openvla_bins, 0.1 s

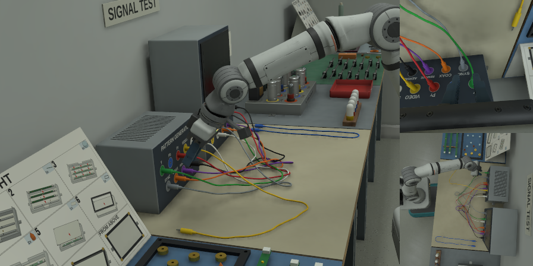R -24 62 1325, -42 77 48, -37 33 -87, 23. Camera 631, -7 -94 -33

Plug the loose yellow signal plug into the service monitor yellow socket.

127 139 115 128 129 128 53
